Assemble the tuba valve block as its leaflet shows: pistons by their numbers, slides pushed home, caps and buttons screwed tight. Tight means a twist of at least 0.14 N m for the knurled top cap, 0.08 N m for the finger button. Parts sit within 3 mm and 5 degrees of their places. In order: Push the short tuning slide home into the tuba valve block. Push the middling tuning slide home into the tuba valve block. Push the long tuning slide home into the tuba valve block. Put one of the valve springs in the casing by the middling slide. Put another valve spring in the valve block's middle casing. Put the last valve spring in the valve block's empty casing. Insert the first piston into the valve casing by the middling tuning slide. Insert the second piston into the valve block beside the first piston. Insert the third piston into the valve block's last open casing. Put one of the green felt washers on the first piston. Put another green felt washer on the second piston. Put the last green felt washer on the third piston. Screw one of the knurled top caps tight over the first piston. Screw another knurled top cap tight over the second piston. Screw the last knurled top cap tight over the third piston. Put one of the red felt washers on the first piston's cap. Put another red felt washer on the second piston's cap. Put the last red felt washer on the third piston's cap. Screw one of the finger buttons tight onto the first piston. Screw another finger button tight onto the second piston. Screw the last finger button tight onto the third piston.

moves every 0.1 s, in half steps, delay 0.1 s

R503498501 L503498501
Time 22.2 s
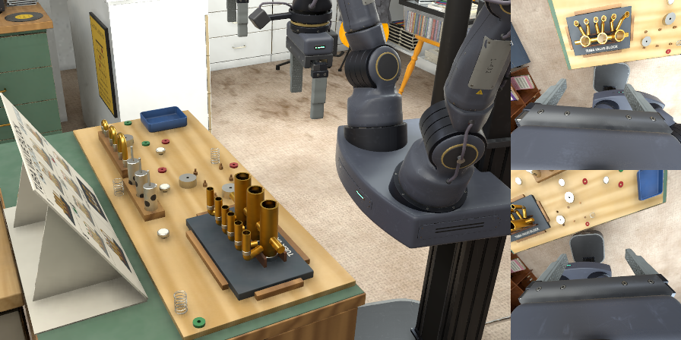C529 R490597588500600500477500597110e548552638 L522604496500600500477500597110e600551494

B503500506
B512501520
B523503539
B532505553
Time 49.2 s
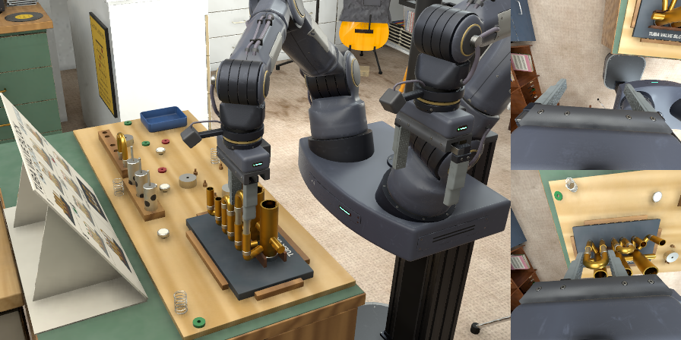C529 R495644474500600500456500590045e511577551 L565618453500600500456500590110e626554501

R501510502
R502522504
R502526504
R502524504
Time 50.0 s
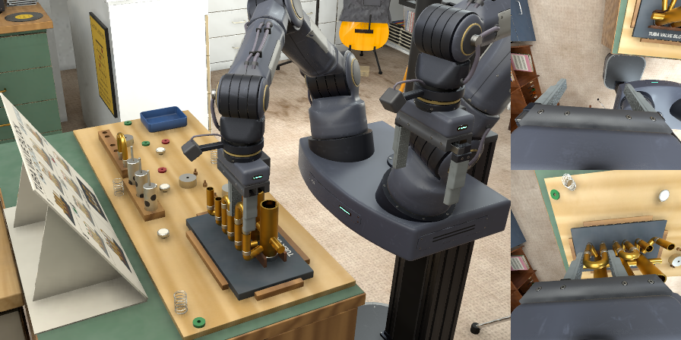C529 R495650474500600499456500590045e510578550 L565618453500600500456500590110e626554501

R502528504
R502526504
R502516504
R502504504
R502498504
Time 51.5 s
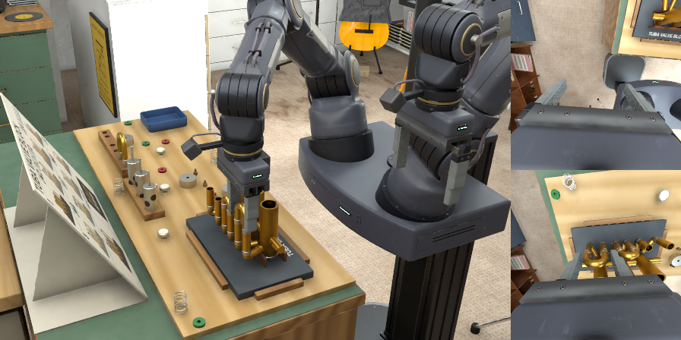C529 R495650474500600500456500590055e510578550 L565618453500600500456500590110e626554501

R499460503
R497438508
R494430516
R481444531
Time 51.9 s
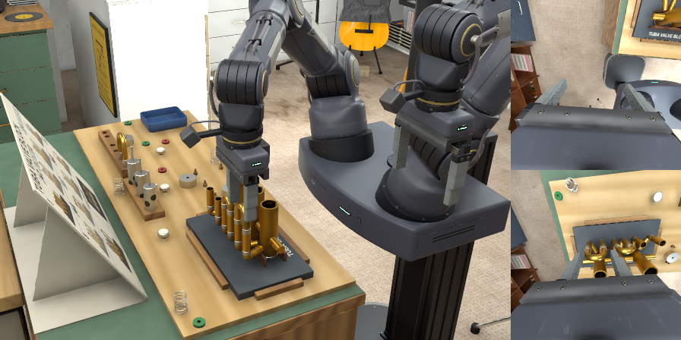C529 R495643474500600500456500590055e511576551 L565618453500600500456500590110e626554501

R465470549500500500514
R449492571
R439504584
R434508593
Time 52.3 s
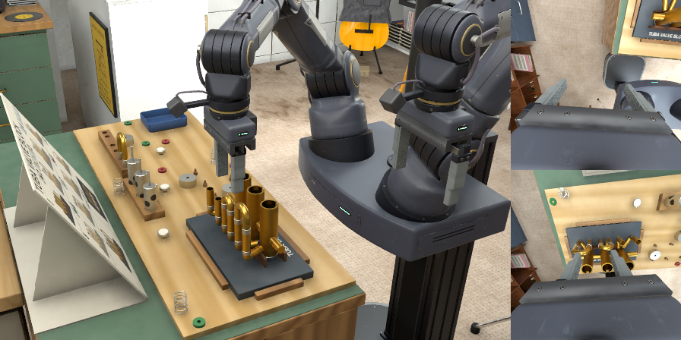C529 R488635484500600499456501590055e508571560 L565618453500600500456500590110e626554501

R435510590
R433510591
R434512593
R435512590
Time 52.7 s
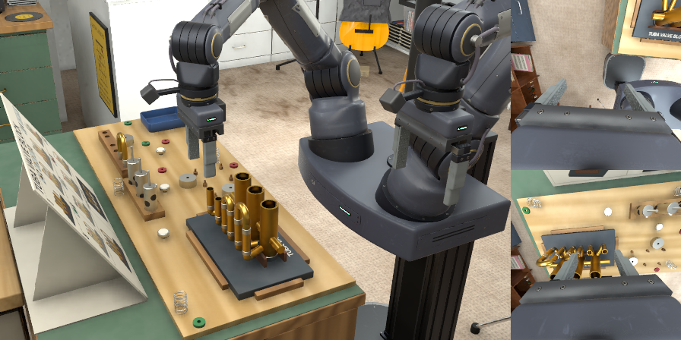C529 R474637502500600499456501590069e503565575 L565618453500600500456500590110e626554501

R432512594
R433510591
R434510593e481500555
R433510591e482502552
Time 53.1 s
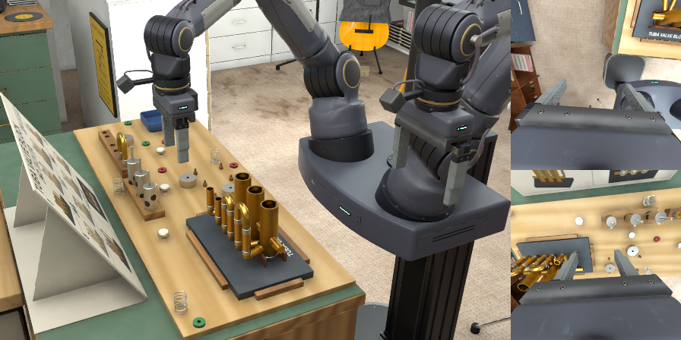C529 R460640521500600499456501590069e499563587 L565618453500600500456500590110e626554501

R433512591e484504547
R435512590e486504541
R434512593e485508540
R433510591e483510536
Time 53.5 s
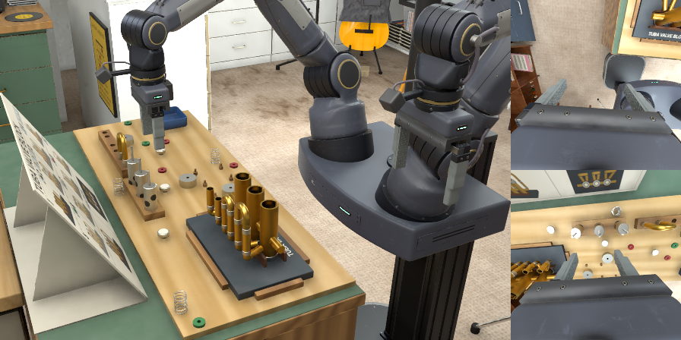C529 R446643540500600499456501590069e496564597 L565618453500600500456500590110e626554501

R433510591501500502500e482512534
R434512589
R439514584
R449524571
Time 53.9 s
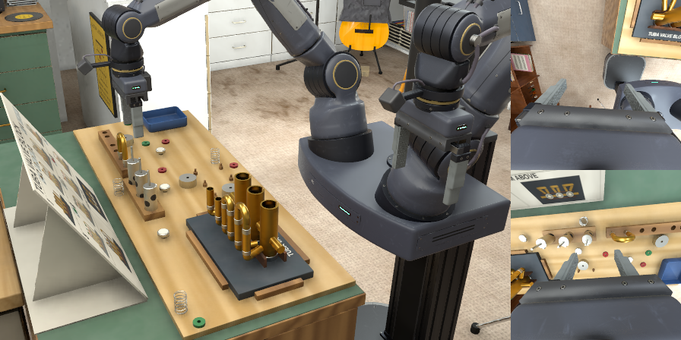C529 R432645558500600499456500590069e492566605 L565618453500600500456500590110e626554501

R466534550
R482536528
R493532514
R499518503
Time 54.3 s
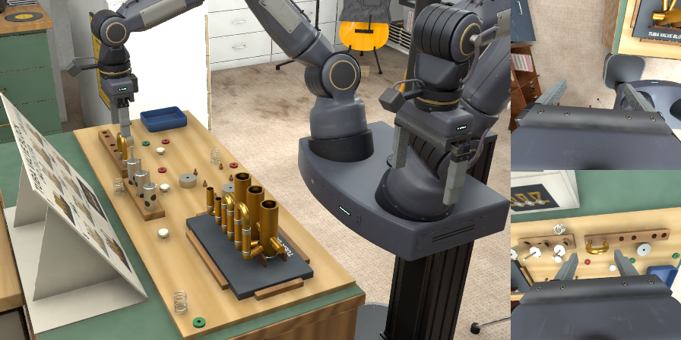C529 R423652570500600500456500590069e488570608 L565618453500600500456500590110e626554501

R501506502
hold
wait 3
R504500498
hold
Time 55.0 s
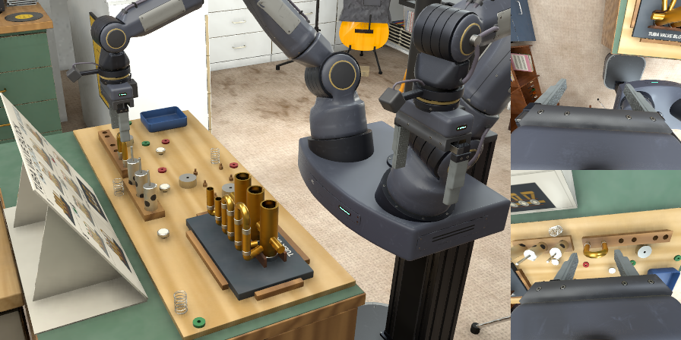C529 R423654570500600500456500590069e487571608 L565618453500600500456500590110e626554501

R502498499
hold
hold
R501512502
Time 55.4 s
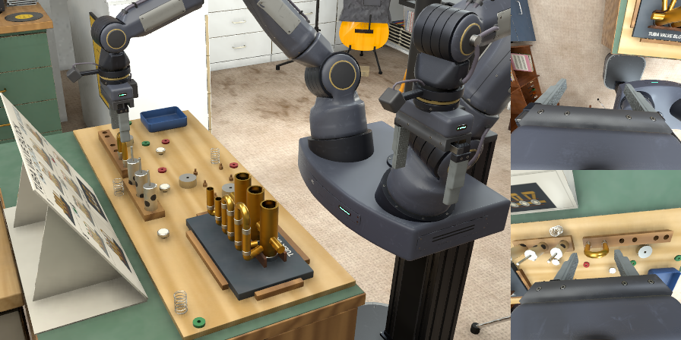C529 R423654570500600500456500590069e487571608 L565618453500600500456500590110e626554501

R501524502
R501536502
R501538502
R501540502
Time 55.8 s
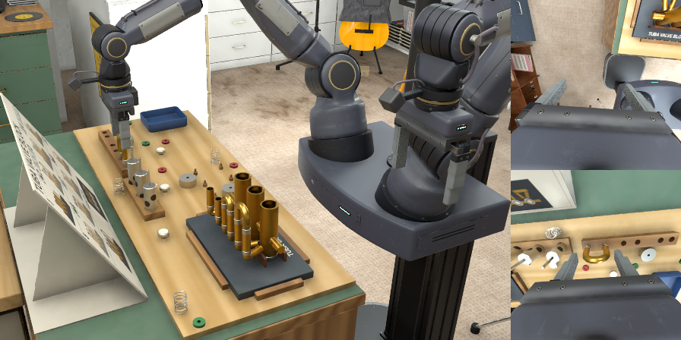C529 R423660570500600500456500590069e486572607 L565618453500600500456500590110e626554501

R501536502
R503526501
R501516502
hold
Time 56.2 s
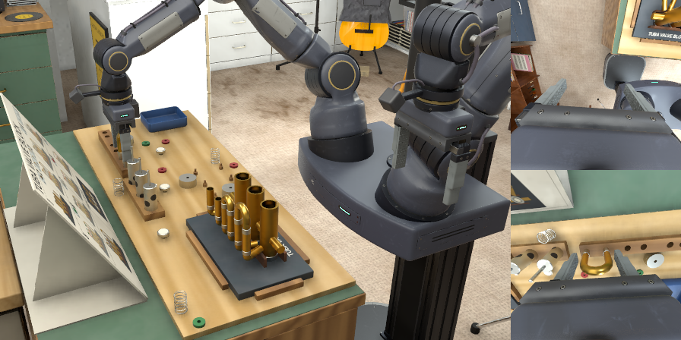C529 R423667570500600500456500590069e484574607 L565618453500600500456500590110e626554501

R501502502
R503498501500500500500
R503498501500500500460
R503498501500500500460
R501498502500500500460
hold
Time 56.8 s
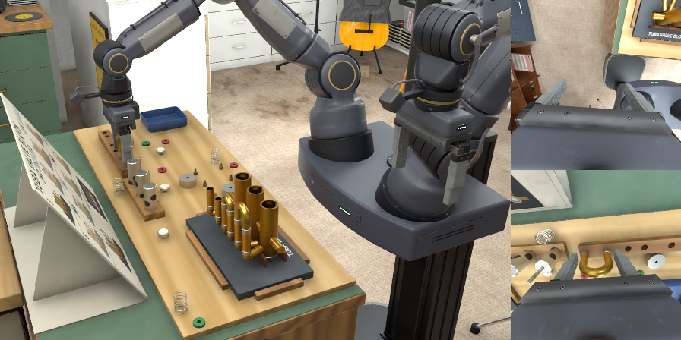C529 R423668570500600500456500590069e484575606 L565618453500600500456500590110e626554501

R500498500500500500460
R502500499500500500490
R503500501500500500490
R503500501500500500490
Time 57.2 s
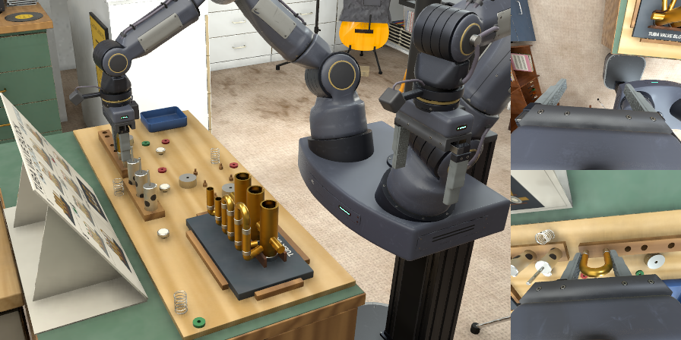C529 R423668570500600500456500590053e483575606 L565618453500600500456500590110e626554501

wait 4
R503482501
R504464498
R507440492
R515426485
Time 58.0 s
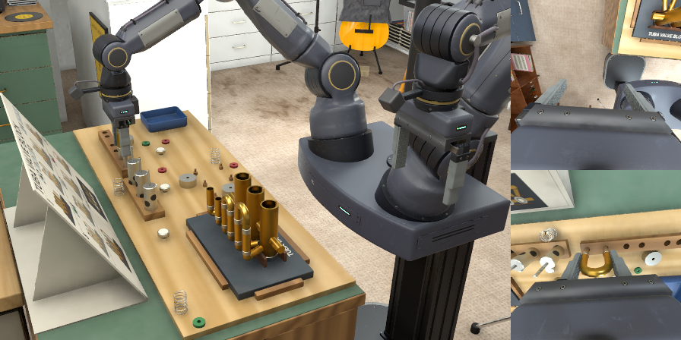C529 R423663570500600500456500590053e485574607 L565618453500600500456500590110e626554501

R526408471
R536404462
R543410454
R547428448
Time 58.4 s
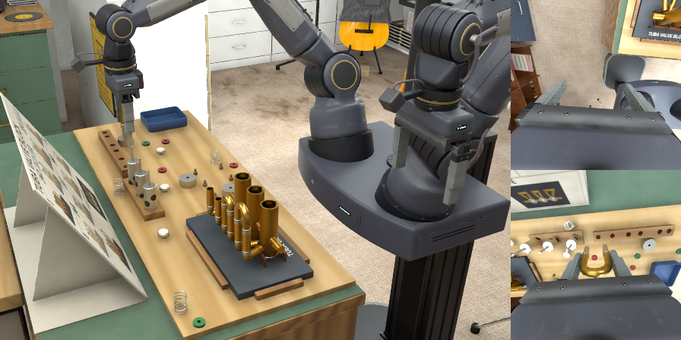C529 R429645563500600500456500590053e491567606 L565618453500600500456500590110e626554501

R556452435
R569476423
R575492418
R577498413
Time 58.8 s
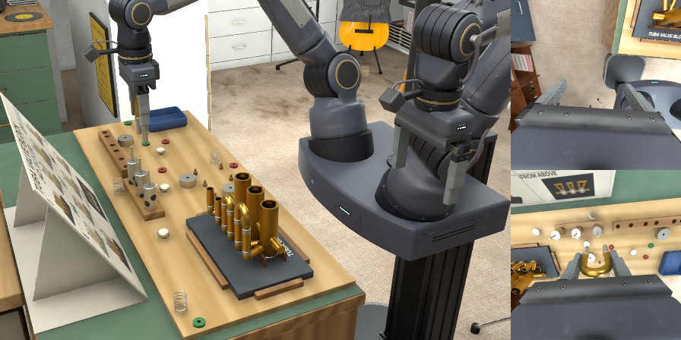C529 R441636549500600500456500590053e497563602 L565618453500600500456500590110e626554501

R575502414
R579502412e508498464
R576500416
R580502414
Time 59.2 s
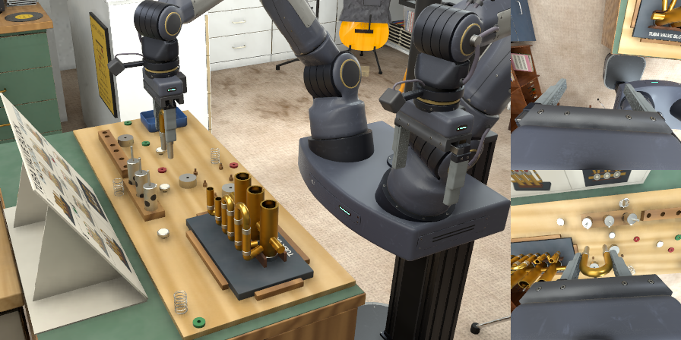C529 R457637530500600500456500590053e500561595 L565618453500600500456500590110e626554501

R579500412
R575502414
R570506421
R562512433
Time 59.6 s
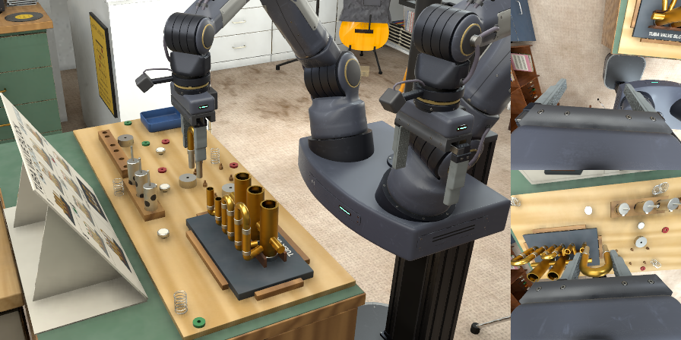C529 R473637512500600501456499590053e502562584 L565618453500600500456500590110e626554501

R545516454
R525518473
R509514491
hold
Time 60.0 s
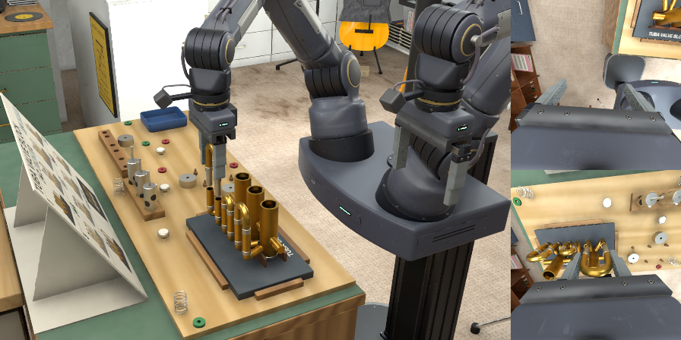C529 R481641503500600500456500590053e504564575 L565618453500600500456500590110e626554501

hold
hold
hold
R501498502
hold
R502498504
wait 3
R499500503
R499502503
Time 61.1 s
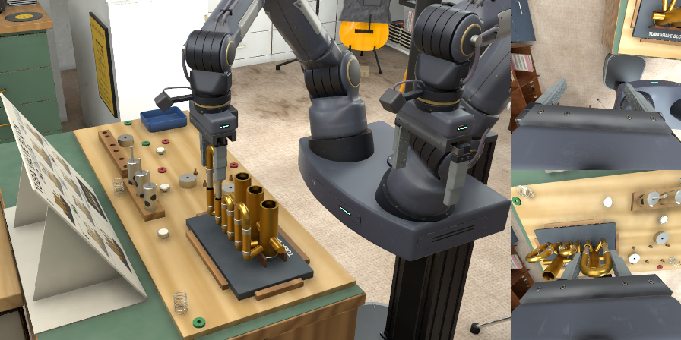C529 R481641503500600500456500590053e504564575 L565618453500600500456500590110e626554501

R501504502
R501504502
R502504504
R502504504
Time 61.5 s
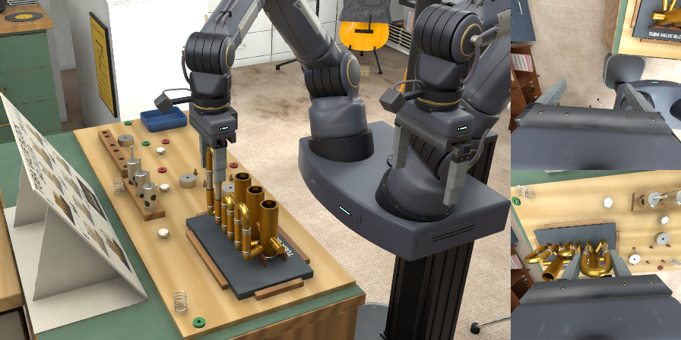C529 R481642503500600500456500590053e504564575 L565618453500600500456500590110e626554501

R502506504
R501508502
R501506502
hold
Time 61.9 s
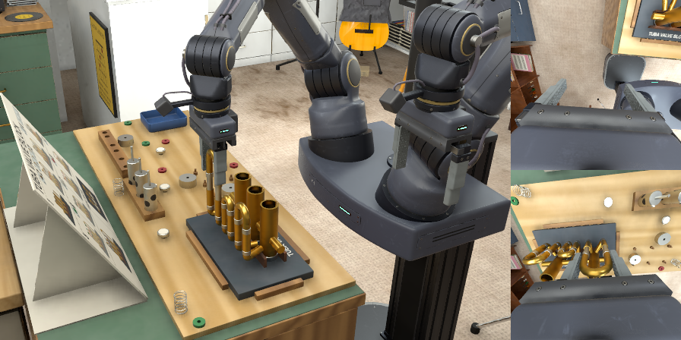C529 R481644503500600500456500590053e504564575 L565618453500600500456500590110e626554501

hold
R502510504
R502522504
R501528502
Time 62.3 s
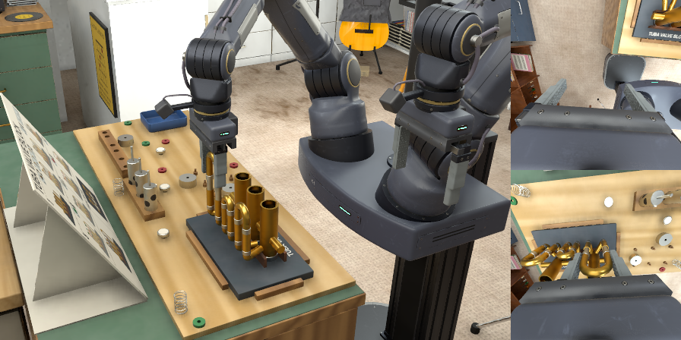C529 R481646503500600500456500590053e504565575 L565618453500600500456500590110e626554501

R501524502
R502522504
R502522504
R499522503
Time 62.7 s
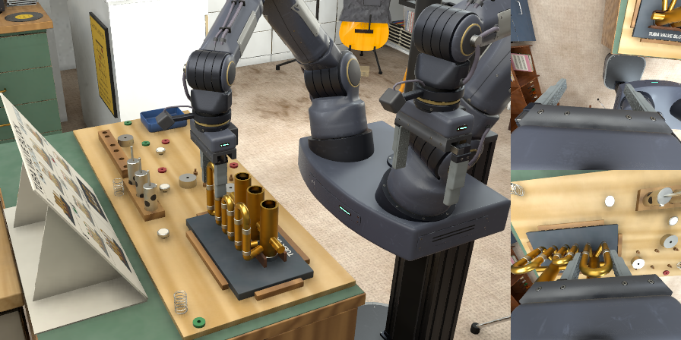C529 R481650503500600500456500590053e503566573 L565618453500600500456500590110e626554501

R499528503
R501528502
R501526502
R501516502
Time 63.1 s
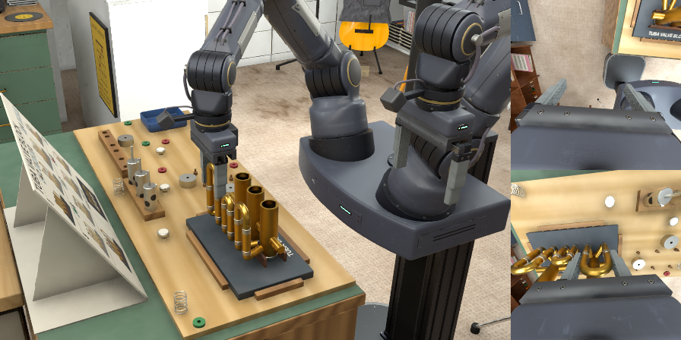C529 R481651503499600500456500590053e503566573 L565618453500600500456500590110e626554501

R501504502
R501498502
R501494502
hold
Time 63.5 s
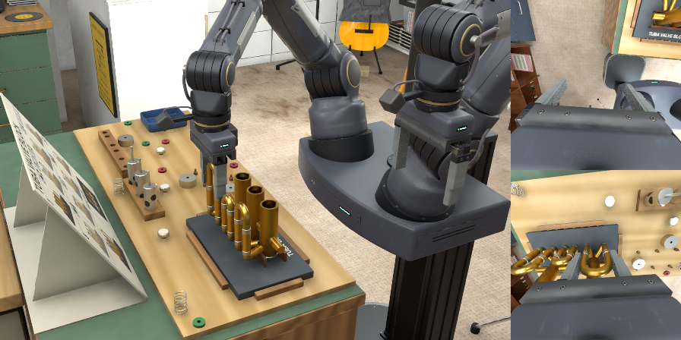C529 R481651503500600500456500590053e503566573 L565618453500600500456500590110e626554501

hold
R502498504
hold
hold
hold
R501498502500500500510
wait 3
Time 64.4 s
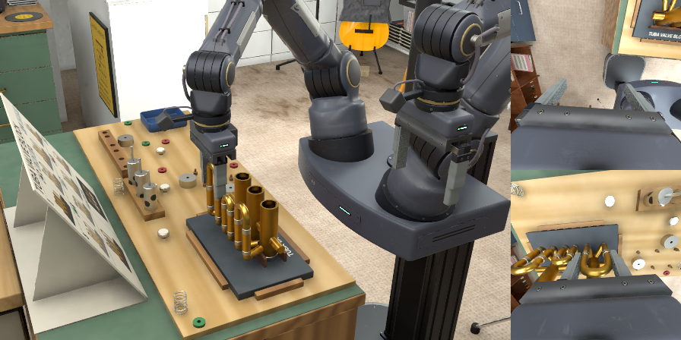C529 R481651503500600500456500590059e503566573 L565618453500600500456500590110e626554501

R502492504
R502472504
R501448502
R499424503
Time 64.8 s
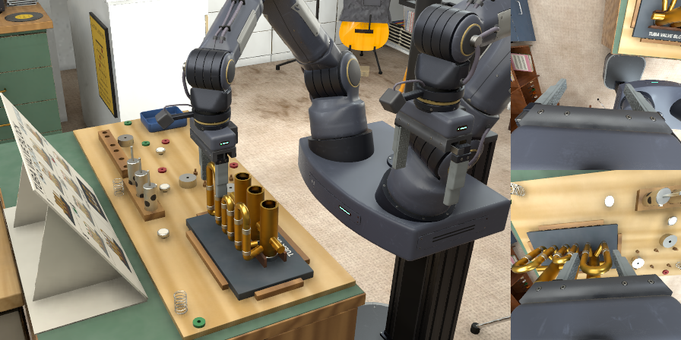C529 R481648503500600500456500590063e503565574 L565618453500600500456500590110e626554501

R494416507
R485430515
R470458526
R448486541
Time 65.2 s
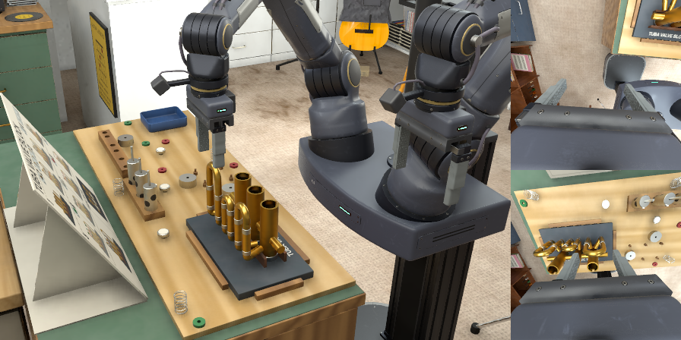C529 R480633504500600500456500590063e505562577 L565618453500600500456500590110e626554501

R431508553500500500477
R423524558
R420530562
R415532564
